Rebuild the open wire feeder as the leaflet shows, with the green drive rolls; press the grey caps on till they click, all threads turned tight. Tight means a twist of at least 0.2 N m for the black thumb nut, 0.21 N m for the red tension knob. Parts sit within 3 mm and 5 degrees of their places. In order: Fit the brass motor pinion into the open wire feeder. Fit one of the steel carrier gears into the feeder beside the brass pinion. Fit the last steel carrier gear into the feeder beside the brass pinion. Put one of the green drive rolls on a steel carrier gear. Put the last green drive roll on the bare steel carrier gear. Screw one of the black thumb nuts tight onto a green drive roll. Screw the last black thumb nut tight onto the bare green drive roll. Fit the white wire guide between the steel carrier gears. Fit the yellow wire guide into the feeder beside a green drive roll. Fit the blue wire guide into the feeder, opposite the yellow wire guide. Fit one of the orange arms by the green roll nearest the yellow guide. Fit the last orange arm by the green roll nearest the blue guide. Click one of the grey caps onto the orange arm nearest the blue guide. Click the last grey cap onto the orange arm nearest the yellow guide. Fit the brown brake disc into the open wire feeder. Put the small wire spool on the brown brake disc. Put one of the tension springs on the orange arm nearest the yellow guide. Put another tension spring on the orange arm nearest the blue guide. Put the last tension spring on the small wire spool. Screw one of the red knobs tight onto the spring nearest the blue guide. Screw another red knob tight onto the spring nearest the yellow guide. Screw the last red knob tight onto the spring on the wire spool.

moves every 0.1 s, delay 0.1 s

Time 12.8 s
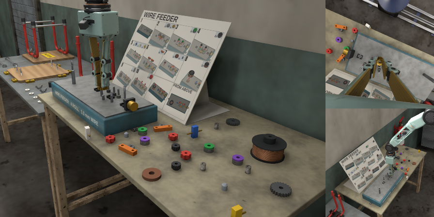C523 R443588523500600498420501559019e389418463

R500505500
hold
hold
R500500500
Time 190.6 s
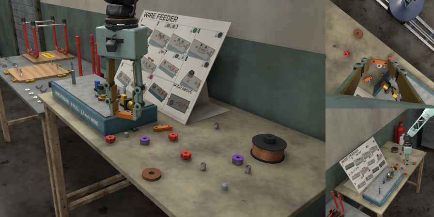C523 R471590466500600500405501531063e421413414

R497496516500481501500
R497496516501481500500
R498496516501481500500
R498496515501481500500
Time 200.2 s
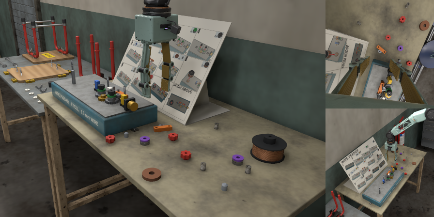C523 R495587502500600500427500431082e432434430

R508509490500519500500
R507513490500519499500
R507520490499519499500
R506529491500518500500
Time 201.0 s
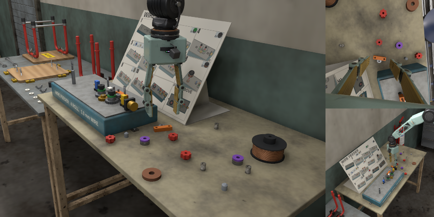C523 R500606496499600500404499472082e440443432

R500509499
hold
R499501500
hold
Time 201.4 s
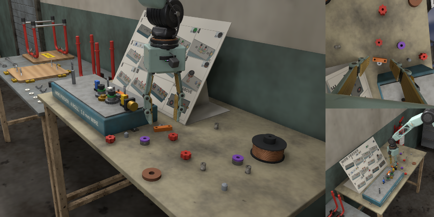C523 R500609496500600500404500472082e441444433

hold
R500504500
R500509500
R500515500
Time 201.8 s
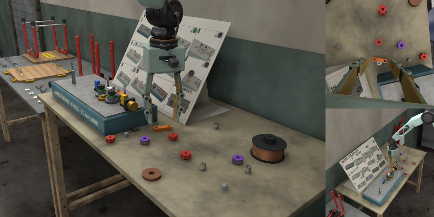C523 R500610496500600500404500472082e441445433

R500517500
R500514500
R500509500
R500504500
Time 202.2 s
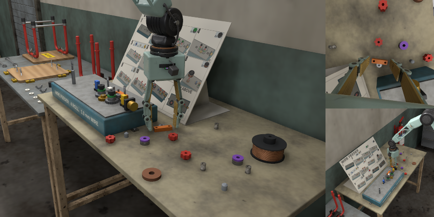C523 R500617496500600500404500472082e442449435

hold
hold
hold
R500500500500500500460
R500500500500500500460
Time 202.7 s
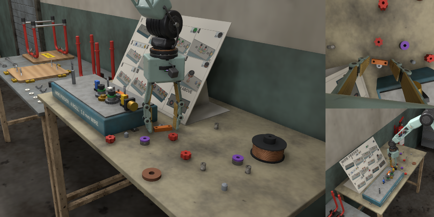C523 R500617496500600500404500472082e442449435

R500500500500500500460
R500500500500500500460
R500500500500500500490
R500500500500500500490
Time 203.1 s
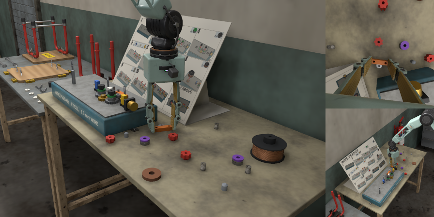C523 R500617496500600500404500472063e442449435

R500500500500500500490
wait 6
R500493500
R500484500
R499469501500499500500
R497458503500496500500
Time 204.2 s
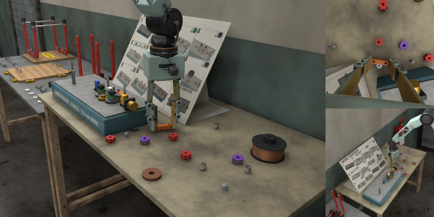C523 R500613496500600500404500472063e441445433

R493450507499491501500
R488451511499487501500
R484462515499483501500
R482473516499481501500
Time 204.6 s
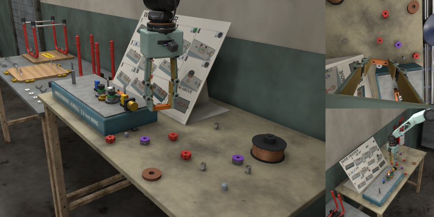C523 R496593499500600501409501458063e433434430

R483484516499480501500
R482489516500480501500
R482492517500480500500
R482494516500481500500
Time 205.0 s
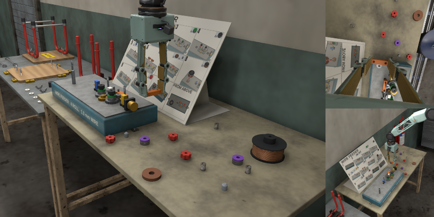C523 R488586505500600500425500434063e427432432

R482493516500481501500
R482493516501481501500
R482493516501480501500
R482494516500480501500
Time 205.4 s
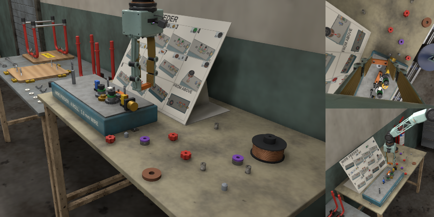C523 R481583512500600500447500415063e422431435

R483493516500481500500
R482493516500481500500
R482493516501480500500
R483493516501480501500
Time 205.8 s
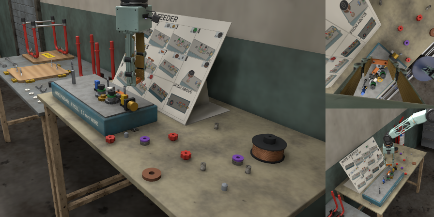C523 R473580519500600499474500403063e417430438

R482493517501481501500
R482493517500481501500
R482493516500481500500
R482493516500480500500
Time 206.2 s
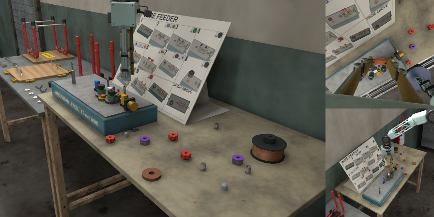C523 R464577526500600500507500400063e412430441

R482492516501480500500
R483493516501481501500
R482494516500481501500
R482495516500481500500
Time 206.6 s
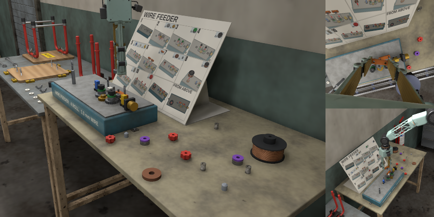C523 R458575532500600500532500405063e408430444

R483498515500481500500
R484503514501482500500
R488512512501486501500
R491518508501490501500
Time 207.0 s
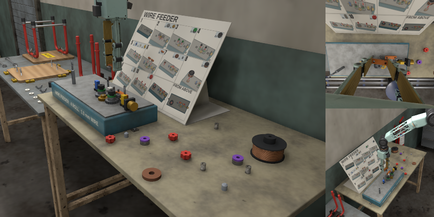C523 R450575539500600500558500418063e404432447

R495518505
R497512502500498500500
R499505500
hold
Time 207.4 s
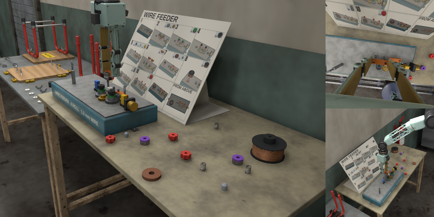C523 R449581540500600500562500421063e404435450

hold
hold
R500502500
R500506500
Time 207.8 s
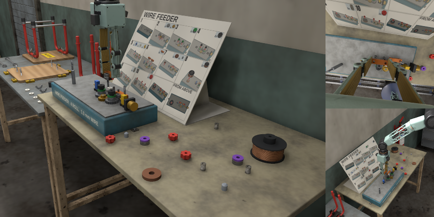C523 R448581540500600500562500421063e404435450

R500509500
R500509500
R500507500
R500504500
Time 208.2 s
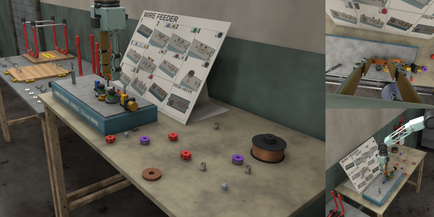C523 R448585540500600500562500421063e405437451

hold
R500500500
hold
hold
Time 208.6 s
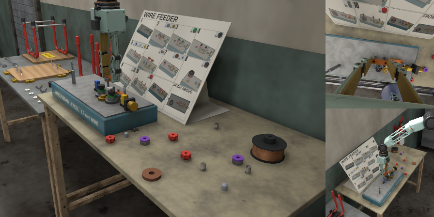C523 R449586540500600500562500421063e405437451

R500503500
R500508500
R500515500
R500519500
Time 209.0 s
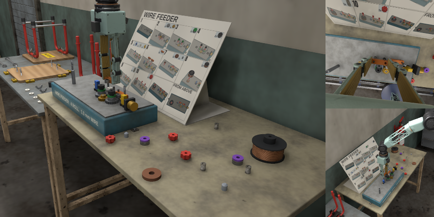C523 R448590540500600499562500421063e405439452

R500518500
R500515500
R500510500
R500506500
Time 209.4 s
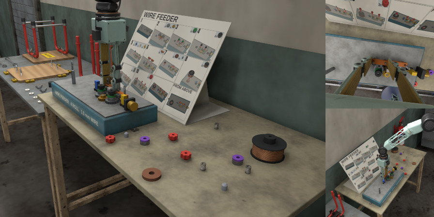C523 R449596540500600500562500421063e406442454

hold
hold
R500500500
hold
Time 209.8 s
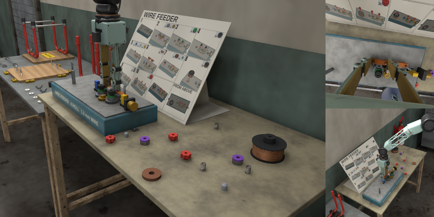C523 R449596540500600500562500421063e406442455

R500500500500500500510
R500500500500500500504
hold
hold
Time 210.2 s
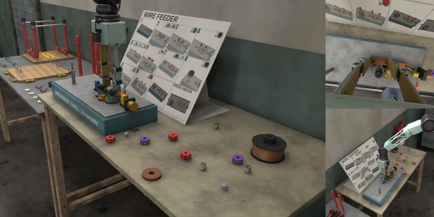C523 R448596540500600500562500421067e406442455

hold
R500499499
R500498499
R500492499
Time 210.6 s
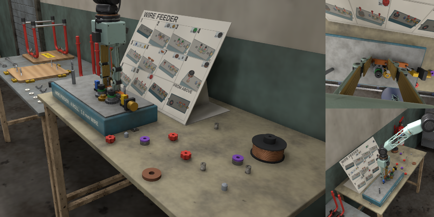C523 R448596540500600500562500421067e406442454

R501485499
R501470498500501500500
R502459496500503500500
R505455488500509500500
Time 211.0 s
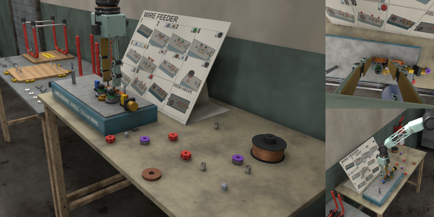C523 R449585539500600500560500420067e405436450

R510460481499514500500
R512473476499518500500
R513486475499519501462
R512496475499520501500
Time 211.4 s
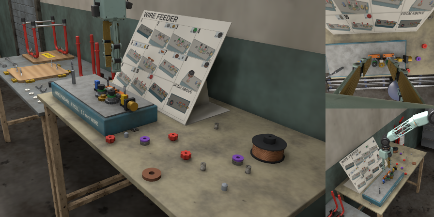C523 R454572530500600501540501408067e405426441

R512502476499520500500
R510504475499519500500
R511505476499519500500
R510505477499520500500
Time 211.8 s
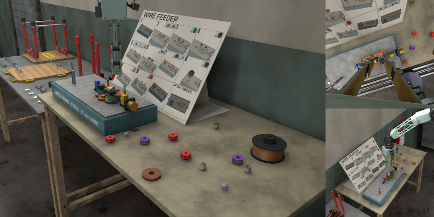C523 R458574520500600501512501401029e408422436

R509504477499520500500
R509504478499519500500
R508505478499519500500
R508505479499519500500
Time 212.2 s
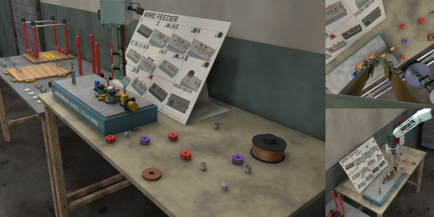C523 R462576511500600500483500402029e411420431

R507505479499520500500
R506505480499520500500
R506505480499519500500
R506504481500519500500
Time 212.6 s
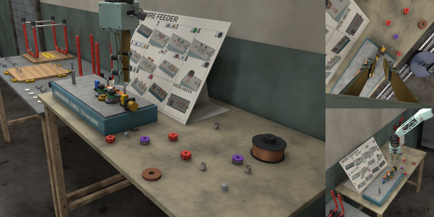C523 R465578502500600500455500411029e413418428

R505504481500519500500
R504504482499519500500
R504505482499520500500
R504506483499520500500
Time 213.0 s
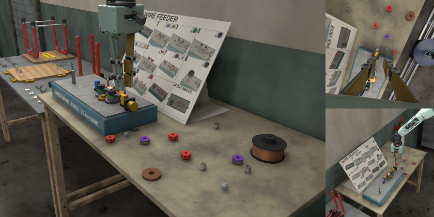C523 R468580493500600501428500430029e415416424

R503505483499519500500
R503507484499519500500
R502510484499519500500
R501518485500519500500
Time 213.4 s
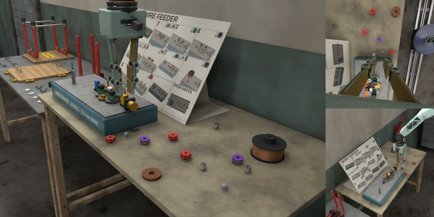C523 R469583487500600500413500450029e417415421

R501526487500518500500
R501537489499514500500
R500544493499510500500
R500542497500505499500
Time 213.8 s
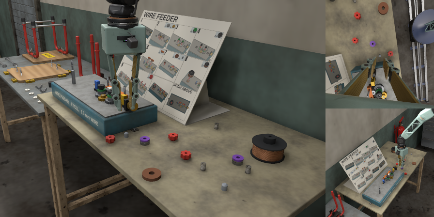C523 R469598483499600500405499470029e422422425

R500533499
R500521500
R500513500
R499506500
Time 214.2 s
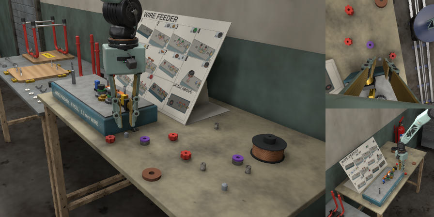C523 R469608482500600500404500471029e426428429

hold
R500500500500500500500
hold
R500501500
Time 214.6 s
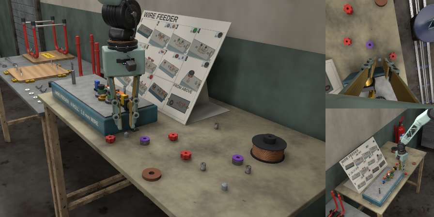C523 R469609482500600500404500471029e426428429

R500505500
R500509500
R500515500
R500518500
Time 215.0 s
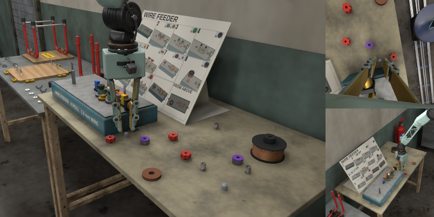C523 R469612482500600500404500471029e427430431

R500515500
R500510500
hold
hold
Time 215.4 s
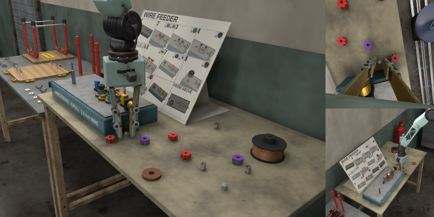C523 R469617482500600500404500471029e429434433

hold
R500500500
hold
R500500500500500500471
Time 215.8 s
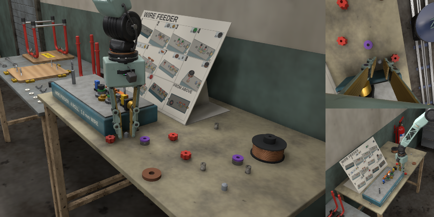C523 R469617482500600500404500471029e429433433

hold
hold
hold
hold
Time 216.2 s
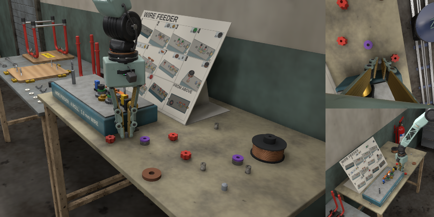C523 R469617482500600500404500471014e429433433

hold
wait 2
R500493500
R500485500
R500470500
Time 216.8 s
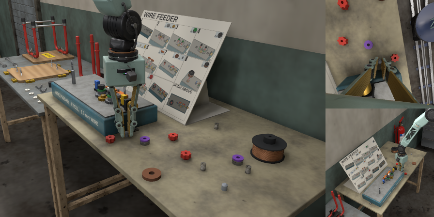C523 R469614483500600500404500471014e427431432

R499460501500501500500
R494450504499504501500
R490448509499508501500
R484456517499513501500
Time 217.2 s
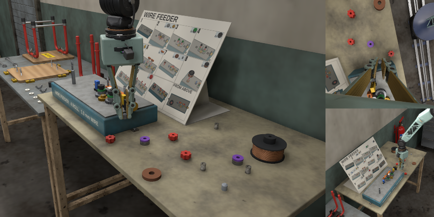C523 R467595484501600501403501477014e420419424

R480466524499517501500
R479479531499519501500
R481488535499519501500
R484495540500519501500
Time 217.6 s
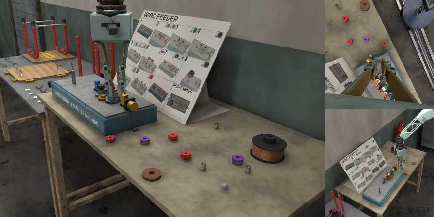C523 R458583498500600499400500507014e411416427

R486499543501520501500
R489500547501520500500
R491499550501519500500
R494501552501518500500
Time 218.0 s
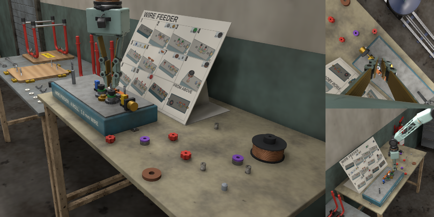C523 R453583515500600498405500532014e408424437

R496503550502517500500
R498507542502513499500
R499510532503509499500
R500510519503506499500
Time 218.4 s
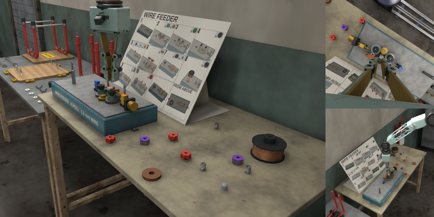C523 R452585533500600498413501550014e407434448

R501509509
R501505502
R500503500501500500500
hold
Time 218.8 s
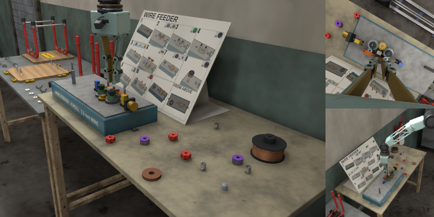C523 R452587535500600500415500552014e407436449

R500500500
hold
R500503500
R500507500
R500509500
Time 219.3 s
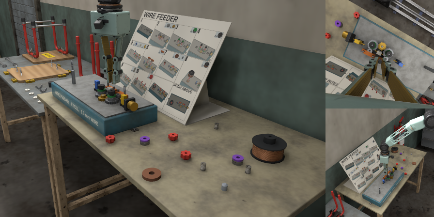C523 R452588535500600500415500552014e407436449

R500509500
R500508500
R500509500
R500507500
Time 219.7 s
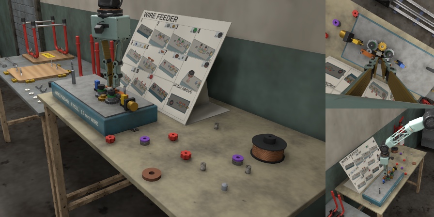C523 R452592535500600500415500552014e408438451

R500505500
hold
hold
R500501500
